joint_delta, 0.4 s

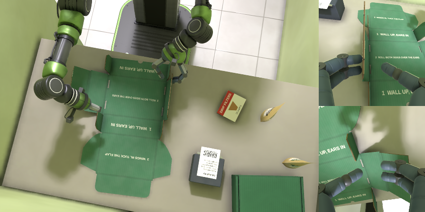R joints -2 21 84 40 -97 105, 600 -134 126, 0 0 -100, -10 -100 0, 31, tips 0 -25 129, 12 23 130, -12 23 130. L joints 6 -30 124 54 -64 53, 436 158 128, 74 -5 -67, -3 -100 4, 32, tips 0 25 130, 12 -24 131, -12 -25 131. Torso joints 669. Base. Camera 768 195 1383, -18 -4 -98, -20 98 0

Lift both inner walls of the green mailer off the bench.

R488639227507498449501t500500500i500500500m500500500 L433428444599688315501t500500500i500500500m500500500 B500500500
